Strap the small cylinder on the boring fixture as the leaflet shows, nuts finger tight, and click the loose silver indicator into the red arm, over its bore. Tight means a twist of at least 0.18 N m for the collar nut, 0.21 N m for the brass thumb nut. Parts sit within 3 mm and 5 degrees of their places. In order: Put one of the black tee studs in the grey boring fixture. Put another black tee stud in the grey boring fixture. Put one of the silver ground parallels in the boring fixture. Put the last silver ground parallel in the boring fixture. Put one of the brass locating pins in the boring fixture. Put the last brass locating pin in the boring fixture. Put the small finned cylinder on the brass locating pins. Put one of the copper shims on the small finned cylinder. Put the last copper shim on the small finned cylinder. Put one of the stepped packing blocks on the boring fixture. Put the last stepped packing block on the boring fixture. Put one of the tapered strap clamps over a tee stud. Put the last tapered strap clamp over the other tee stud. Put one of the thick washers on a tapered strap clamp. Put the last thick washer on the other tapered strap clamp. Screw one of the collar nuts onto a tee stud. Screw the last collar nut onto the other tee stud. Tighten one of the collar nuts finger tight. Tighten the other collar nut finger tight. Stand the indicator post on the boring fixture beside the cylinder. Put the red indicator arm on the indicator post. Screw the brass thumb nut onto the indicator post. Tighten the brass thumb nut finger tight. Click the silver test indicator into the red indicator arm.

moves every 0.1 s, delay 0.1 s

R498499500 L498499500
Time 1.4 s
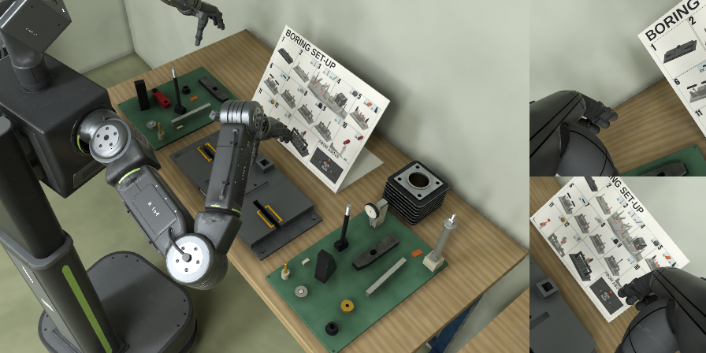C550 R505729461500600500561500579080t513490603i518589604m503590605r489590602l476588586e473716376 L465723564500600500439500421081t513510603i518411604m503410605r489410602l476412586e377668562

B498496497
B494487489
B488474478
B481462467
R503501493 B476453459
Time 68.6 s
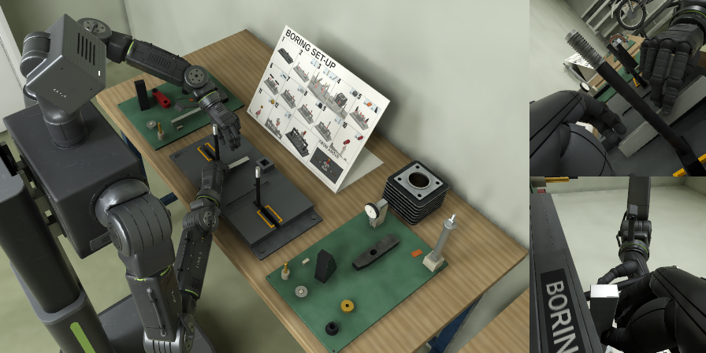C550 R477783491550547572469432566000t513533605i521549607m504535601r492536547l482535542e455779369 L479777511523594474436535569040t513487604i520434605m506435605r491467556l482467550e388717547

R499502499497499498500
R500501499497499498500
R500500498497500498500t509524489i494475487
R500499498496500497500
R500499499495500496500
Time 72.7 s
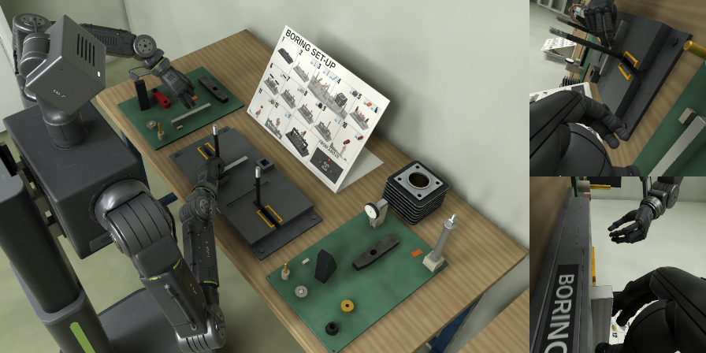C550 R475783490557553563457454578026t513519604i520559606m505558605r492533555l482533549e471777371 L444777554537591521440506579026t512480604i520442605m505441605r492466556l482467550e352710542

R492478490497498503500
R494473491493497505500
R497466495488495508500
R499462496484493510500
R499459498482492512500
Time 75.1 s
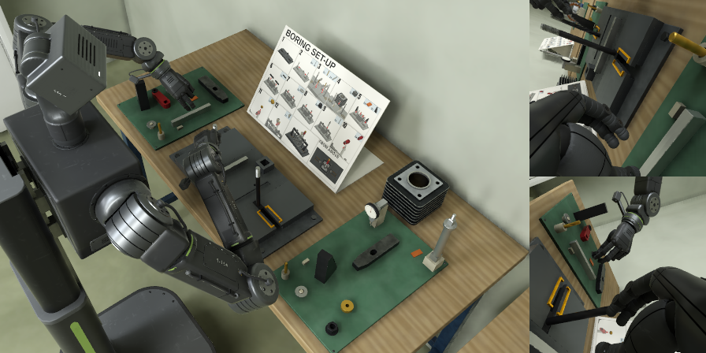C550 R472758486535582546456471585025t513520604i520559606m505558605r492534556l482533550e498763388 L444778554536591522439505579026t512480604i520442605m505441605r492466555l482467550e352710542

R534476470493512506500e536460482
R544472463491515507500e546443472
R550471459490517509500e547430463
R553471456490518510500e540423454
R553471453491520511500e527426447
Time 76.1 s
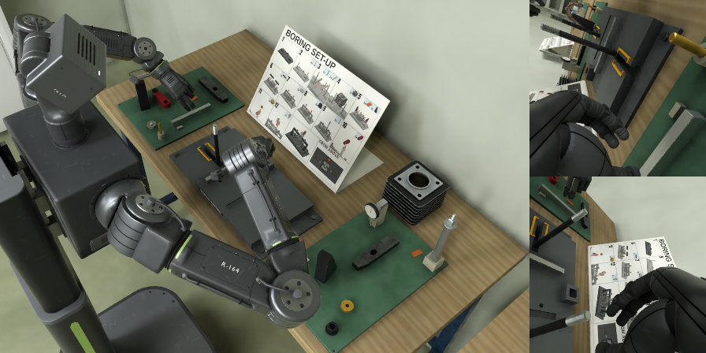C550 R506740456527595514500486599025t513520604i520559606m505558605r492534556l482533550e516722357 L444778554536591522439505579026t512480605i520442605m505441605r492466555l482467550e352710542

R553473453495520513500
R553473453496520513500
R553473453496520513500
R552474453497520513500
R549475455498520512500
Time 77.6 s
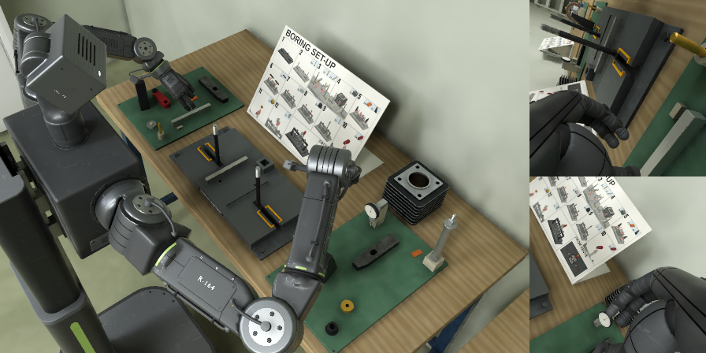C550 R541723426499600500546500589025t513520604i520559606m505558605r492534556l482533550e508709341 L444778554536591522439505579026t512480604i520442605m505441605r492466555l482467550e352710542

R485526491500492500500t500501500i500498500m500499500r499500500 L499522499
R478537487500489500500t500504500i500498500m500498500 L499525499t500496500i500502500m500502500
R472547485500486500500t501510498i499495499m500495499r500500498l500500498 L499524499t500494500i500504500m500504500
R469553483500484500500t500499500i500501500m501500500r501500500l500500501 L499521499t500494500m500504500
R467556482500483500500l500500501 L499515500t500495500i500504500m500504500
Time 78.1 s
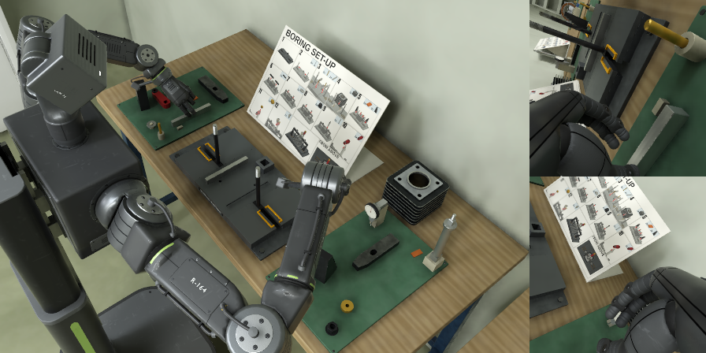C550 R534735423500600500534500594013t513528603i519553605m505554604r492534555l482533549e499703331 L444786554536591522440505580020t512476605i520444605m505444605r492466555l482467550e355713543

R467557482501483500500r500500501 Lt500496500i500504500m500504500
R467557482501483501500t500497501m500502501 Lt500496500i500504500m500504500
R468557482501483501500 Lt501500500i500504500m500504500
R473553484500486500500 Lt500501500i500504500m500504500
R478548487500489500500 Li500504500m500504500
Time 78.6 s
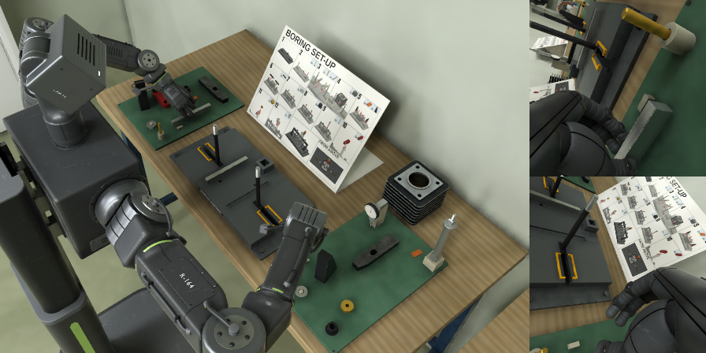C550 R522757416500600500512500599022t513522604i520557605m506557605r492534555l482533550e492696326 L444789554536590522440505580011t513473605i520450605m505449605r492466555l482467550e356713543

R486539492500493500500 Li499500500m500505500
R491530495 Lt501489497i499504498m500503498r500500499l500500499
R496519498 Lt502479493i498508497m500507496r500500497l500500498
L499499500t503472488i498512495m499510494l501500498
L499495499m499511494l501500498
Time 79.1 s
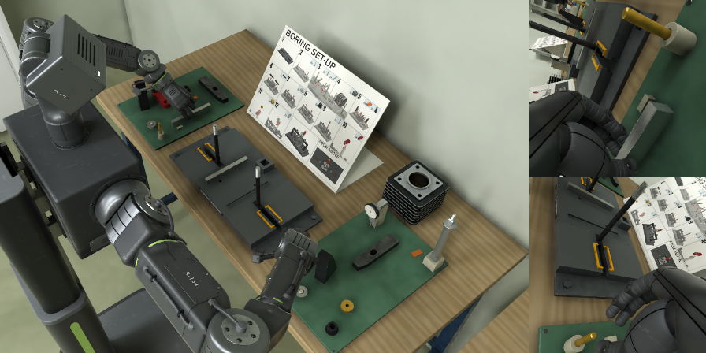C550 R518770414499600500504500600022t513522605i520557605m505557606r492534555l482533550e494698327 L444789554536590522440505580007t513472604i519452605m506452605r492466554l482467549e356713543

L499489499i498513495m499512494r500500498l501500498
L499480499r500500498
L499473499r500500498l500500498e492490498
L499473499e494488499
L500477499r500500498l500500498e496491499
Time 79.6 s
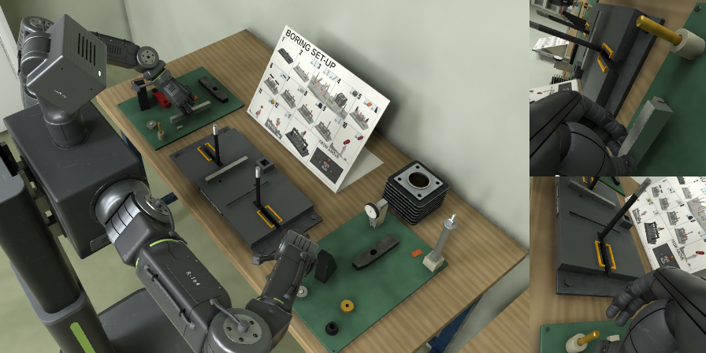C550 R518771414499600500504500600022t513522605i520557605m505557606r492534555l482533550e494698327 L444784554536590522440504580006t513471604i520452605m506451605r492466551l483467546e354711542

L500485499
hold
Lr500499498l500499499
hold
hold
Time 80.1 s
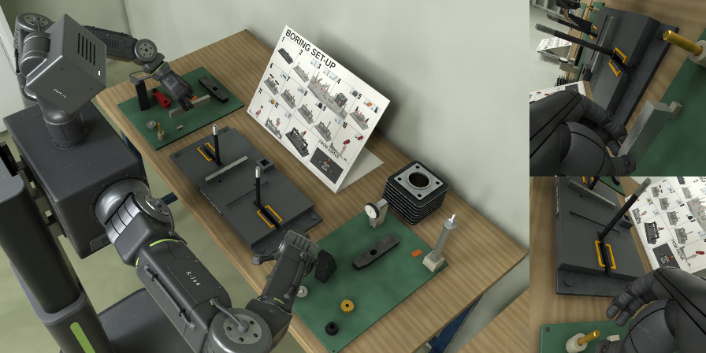C550 R518771414499600500504500600022t513522605i520557605m505557606r492534555l482533550e494698327 L444779554536591522440505580006t513471604i520452605m506451605r492466549l482467544e353710542

L499498499
L499497499r500499499l500499499
L500491497
L502482495
L505466490499500499500
L508451484498500499500
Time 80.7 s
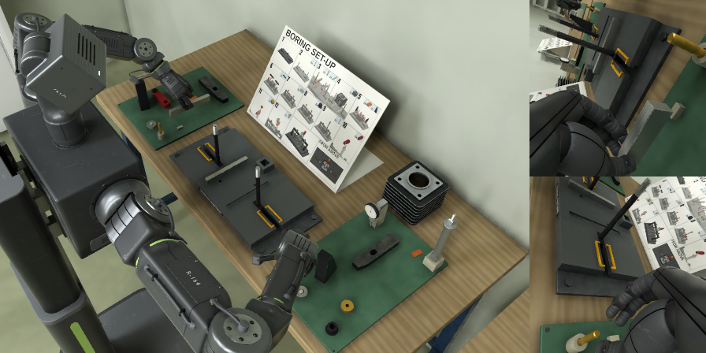C550 R518771414499600500504500600022t513522605i520557605m505557606r492534555l482533550e494698327 L445777553536590522440505580006t513471604i520452605m506451605r492465547l482465543e352709542

L511440479497499498500
L513436474497499498500
L517439467496499498500
L521444460496500497500
L526455451496500497500
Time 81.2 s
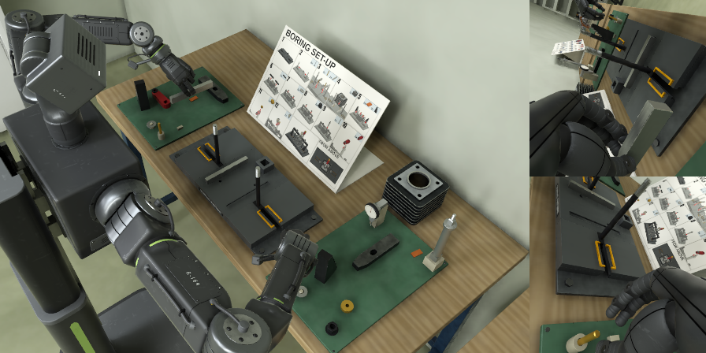C550 R518771413499600500504500600022t513522605i520557605m505557606r492534555l482533550e494698327 L450755544538590519439509579006t513471604i520452605m506451605r492465547l482465543e350705541

L530466444496500497500
L532477439e528491510
L534483436497500497500e535489512
L534487435497500497500
L534489435496500497500
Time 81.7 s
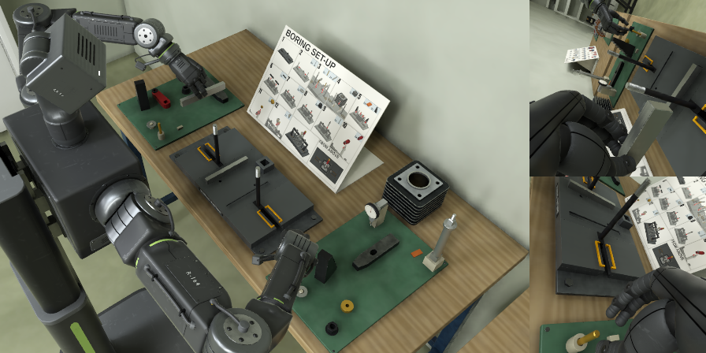C550 R518771413499600500504500600022t513522605i520557605m505557606r492534555l482533550e494698327 L462744523540590516439514578006t513471604i520452605m506451605r492465547l482465543e361702545

L534489434496500497500
L534489434496500497500
L534492434496499497500e563488504
L534497435496499497500
L532510438496499497500t504475489i497513494m498513493r499499500l500499500
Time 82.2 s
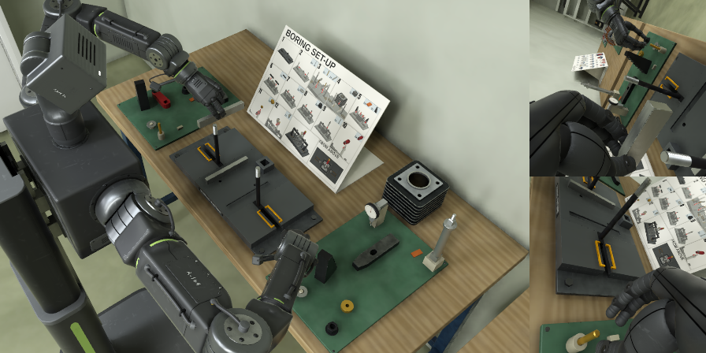C550 R518771413499600500504500600022t513522605i520557605m505557606r492534555l482533550e494698327 L476740499543590512439519577006t513471604i520452605m506451605r492465547l482465543e383698548

L529524442496500496500
L524541452496500496500
L518554462496500496500
L513564472496500497500t502475489i498514494m502510495
L510568478496500497500t500475489i498515494m502507497
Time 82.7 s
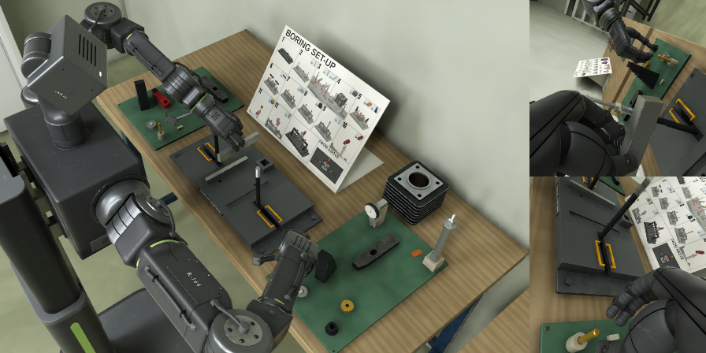C550 R518771413499600500504500600022t513522605i520557605m505557606r492534555l482533550e494698327 L487753479546589508439524576005t515471604i519451605m502455604r491464547l482464543e402712546

L507568482497500497500
L505564485498499498500
L503553490499499498500t499477489i499516493m500509494
L500540494
L499525498
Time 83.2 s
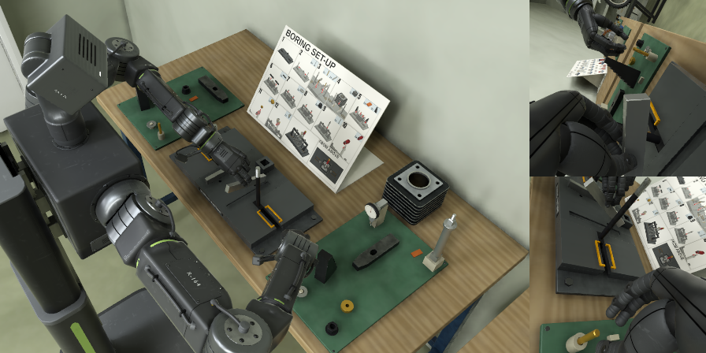C550 R518771413499600500504500600022t513522605i520557605m505557606r492534555l482533550e494698327 L491776473548588505439529574005t514470604i520451606m505453605r491464547l482464543e404732540

L498513499
hold
hold
Lt503478490m499513493
hold
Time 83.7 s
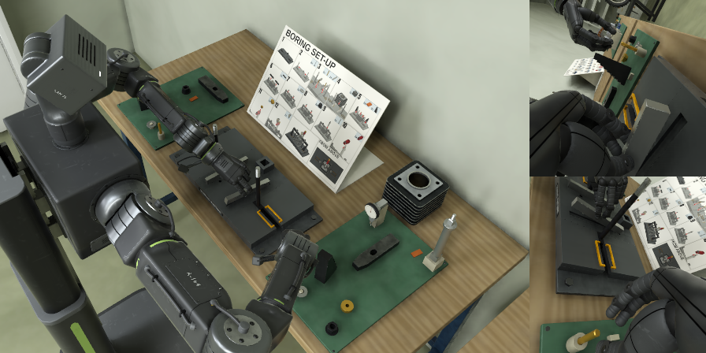C550 R518771413499600500504500600022t513522605i520557605m505557606r492534555l482533550e494698327 L491781472549587505439529574005t512469604i522452605m505451605r491464547l482464543e404735539

hold
hold
L498500501
L498500502
hold
hold
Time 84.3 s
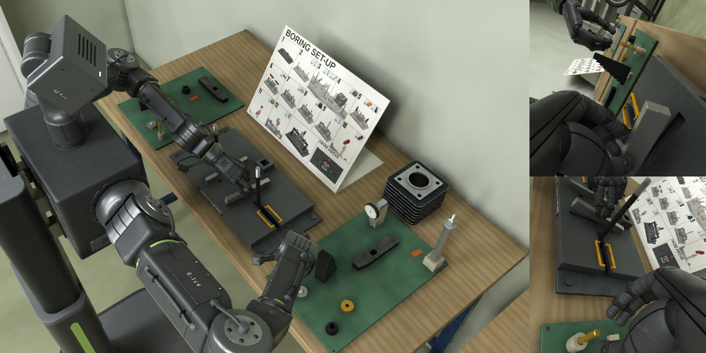C550 R518771413499600500504500600022t513522605i520557605m505557606r492534555l482533550e494698327 L491781473549587505440529574005t511470604i522452605m504451605r491464547l482464543e404735539

Lt505477490i495515493m500513494
hold
hold
L498500500498499499500
L498500500497497498500
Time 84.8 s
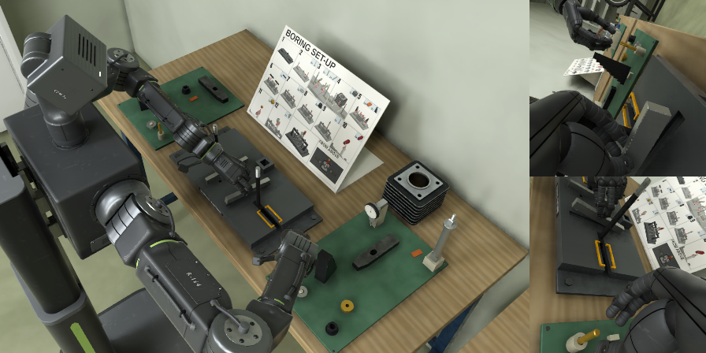C550 R518771413499600500504500600022t513522605i520557605m505557606r492534555l482533550e494698327 L491781473549587505440529574006t511470604i519452605m504452605r491464547l482464543e403735539

L498501501495494496500
L498502501494493494500
L498503501494492493500
L498503500494492493500
L498503500495493494500
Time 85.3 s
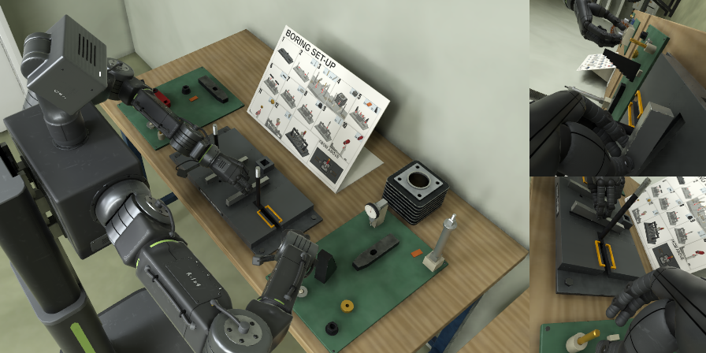C550 R518771413499600500504500600022t513522605i520557605m505557606r492534555l482533550e494698327 L491782473555583504436540566006t511470604i518452605m504452605r491464547l482464543e397743536

L498503500
hold
L499502501
L501500502
L501500503500499499500
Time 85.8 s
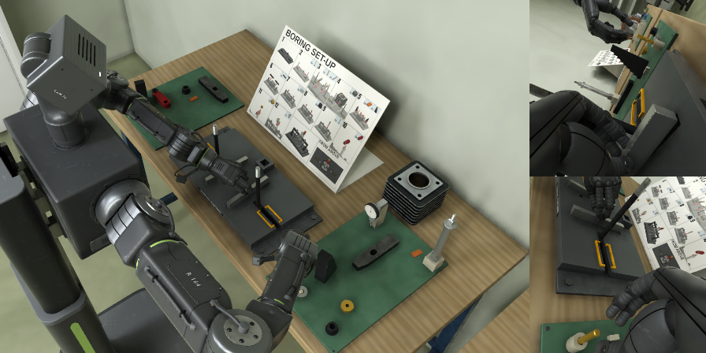C550 R518771413499600500504500600022t513522605i520557605m505557606r492534555l482533550e494698327 L491783473557582504435543563006t511470604i518452605m504452605r491464547l482464543e394748534

L501501502501499499500
L500502501502500498500
L499503500502500498500
L498503501502500497500
L497503501
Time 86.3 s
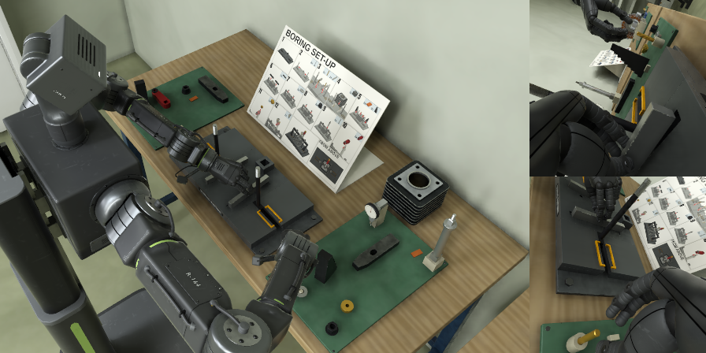C550 R518771413499600500504500600022t513522605i520557605m505557606r492534555l482533550e494698327 L491783473559580506436543564006t511470604i518452605m504452605r491464547l482464543e394749534

L497503502502500500500
L498503502503500502500t506477490i498516492
L498503501506500504500
L499504500508500506500e516488504
L499505500510500508500e521486504
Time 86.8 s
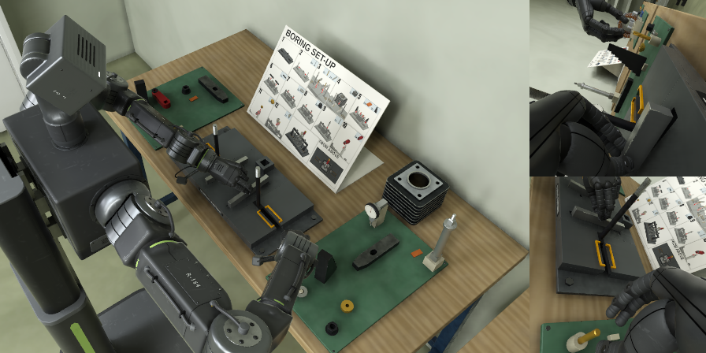C550 R518771413499600500504500600022t513522605i520557605m505557606r492534555l482533550e494698327 L491783473558581510436539566006t511470604i513451605m503452605r491464547l482464543e395748534

L500505499510500509500e523486503
L500506497511500509500e524489501
L499500501497500498500t505477490m501511494e494504499
hold
hold
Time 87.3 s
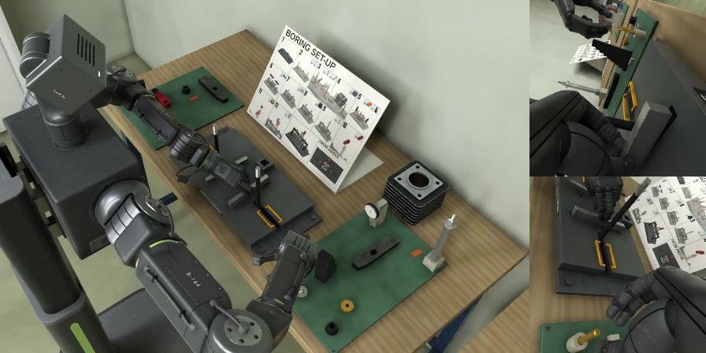C550 R518771413499600500504500600022t513522605i520557605m505557606r492534555l482533550e494698327 L491783473555582514434532568006t512471604i514452604m504452604r491464547l482464543e399745535

hold
hold
hold
L498497500498500500500t503476490m500510495
L498495500495499500500
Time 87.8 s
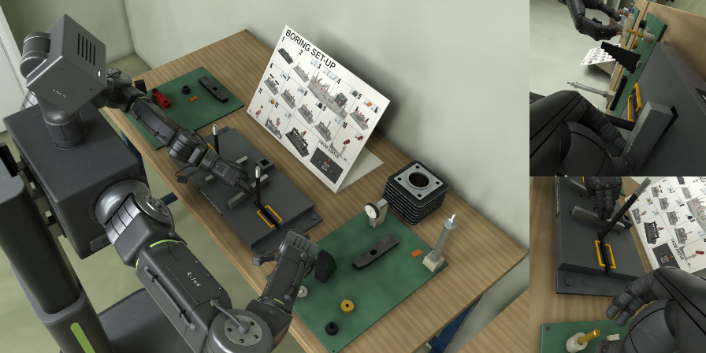C550 R518771413499600500504500600022t513522605i520557605m505557606r492534555l482533550e494698327 L491783473557581512435535567006t512471604i514452604m504452604r491464547l482464543e397746535

L497494499492499499500
L497495499490499499500
hold
L497498500495500499500t502475489m501509496
hold
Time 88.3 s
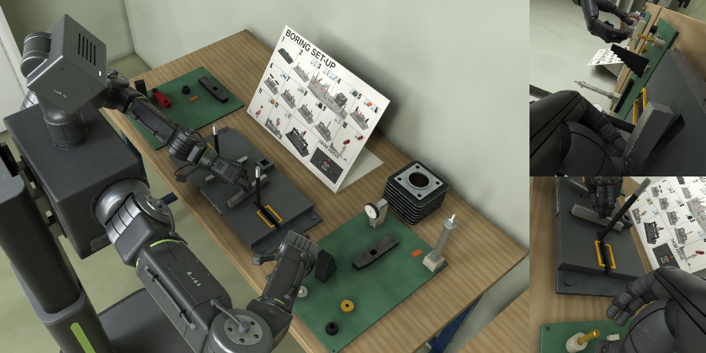C550 R518771413499600500504500600022t513522605i520557605m505557606r492534555l482533550e494698327 L491782473557582505435542563006t512472604i514452604m504453604r491464547l482464543e394747535

hold
hold
hold
R498499507501498500500t500495500i500505500m500505500 Lt501475489m499508496
R497500516503495500500t500491500i500509500m500509500
R495500533505491500500
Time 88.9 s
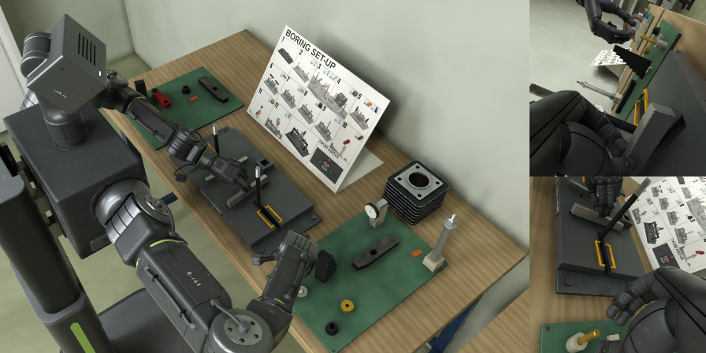C550 R518771414499600501503499600026t513520605i520559605m505559606r492534555l482533550e495699328 L491782473558582504435543563006t511472604i514453604m505453604r491464547l482464543e394747534

R493501547508486500500
R492501559510483500500
R492502566511481501500 L499499500
R491501569512480501500
R491501571512480502500
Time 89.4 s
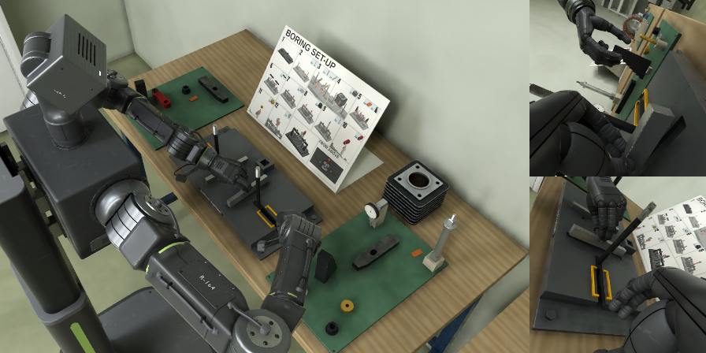C550 R516772434497599511484489598040t513513605i520566605m506566606r492534555l482533550e505717339 L491782473558582504435543563006t511472604i514453604m504454604r491464547l482464543e394747534

R490503571512480503500 Lt501475489i502516493
R491505571512480503500
R491510568512480504500
R492514563511481504500e511539564
R493517549509484503500
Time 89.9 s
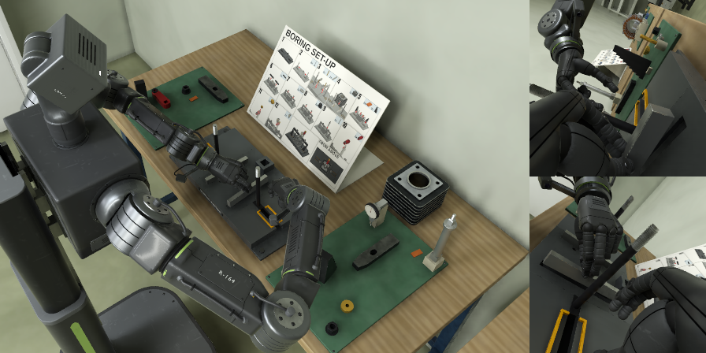C550 R512774461487596524460473587040t513513605i520566605m506566606r492534555l482533550e512737362 L491782473558582504435543563006t510471604i514453604m504453604r491464547l482464543e394747534

R495516535507488502500
R496512519504493501500
hold
hold
hold
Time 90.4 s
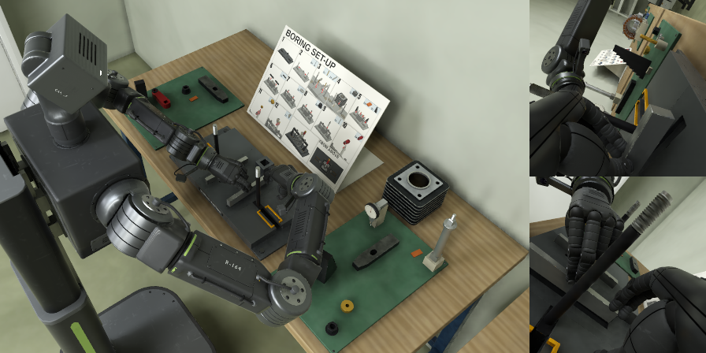C550 R511779472481594529449466579040t513513605i520566605m506566606r492534555l482533550e513742372 L491782473558582504435543563006t510471604i514453604m504453604r491464547l482464543e394747534

hold
L499495500
L499492499499501499500t501481492i503515493m500506497
L498493499497503496500t500493498i502505498m500502499
L497496499494505494500t501500500i499500500m500501500
L497500500492506493500t501500500m500501500
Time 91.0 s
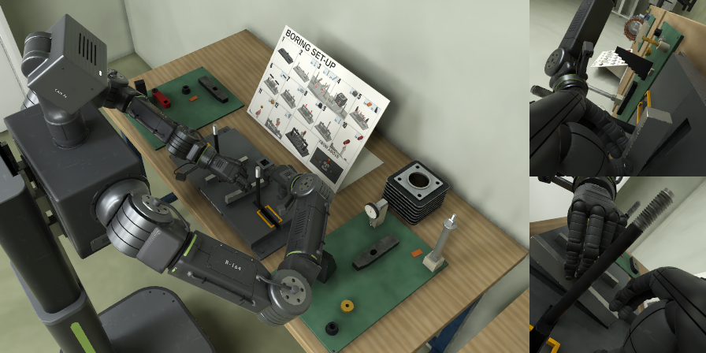C550 R511779472481594529449466579040t513513605i520566605m506566606r492534555l482533550e513742372 L491780473559581502437545563005t508471604i518453604m504454604r491464547l482464543e393747535

L497502500492506493500t502502501m500498501r500500501l500500501
Lt501501500i501499500l500501502
L498501500497503497500t502500501i502499501m501498501r500500503
Lt503500500r500500503l500500502
Li502500500r500500501l500500501
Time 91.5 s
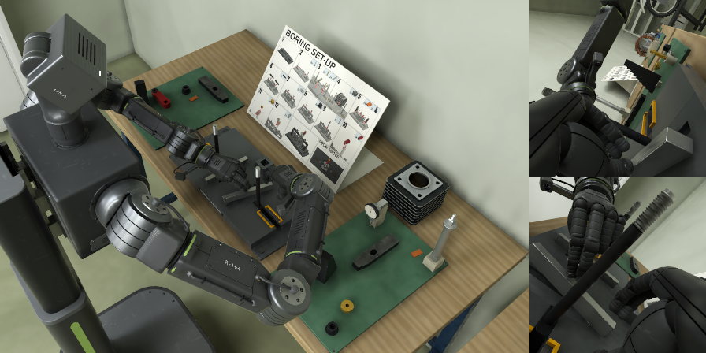C550 R510779472481594529449466579040t513513605i520566605m506566606r492534555l482533550e513742372 L490780473565576492444554563006t509471604i516452605m505452605r491464549l481465545e390748535

Li501500500r500500501l500500501
Lt504501501
hold
L499499499r500501501
L500495499t504502501
L500491499499499500500
L499490499497496500500t504502500r500501501
